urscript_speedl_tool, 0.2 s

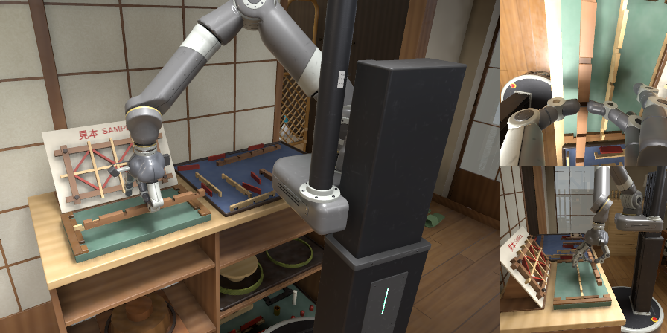R -281 537 915, -6 99 9, -56 -11 82, 10, tips 0 -18 158, 30 95 176, 0 15 160, -30 94 176. Base. Camera 1432, 1 41 91, 100 -3 0

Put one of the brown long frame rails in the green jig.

speedl(in_tool([0.086, -0.026, 0.059, 0.00, 0.00, 0.00]), a=5)
rq_move(255)
set_thumb([0.000, 0.000, 0.000])
set_index([0.000, 0.000, 0.000])
set_middle([0.000, 0.000, 0.000])
set_ring([0.000, 0.000, 0.000])
set_base([0.000, 0.000, 0.00])
